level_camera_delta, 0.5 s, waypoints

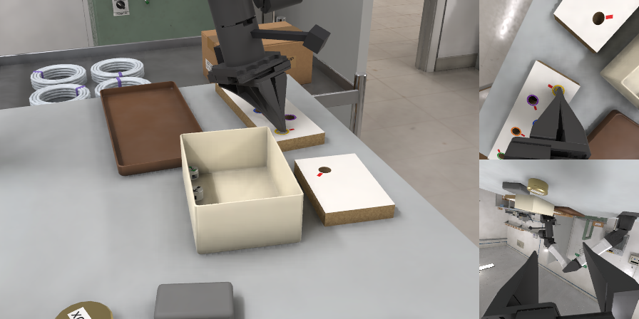R -237 238 257, 34 26 90, -90 37 23, 75. L 53 333 693, 24 97 -10, -77 12 -63, 0. Camera 363, -1 49 87, 100 1 0

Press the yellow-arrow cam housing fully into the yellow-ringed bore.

R500500500 L494494495500501502500
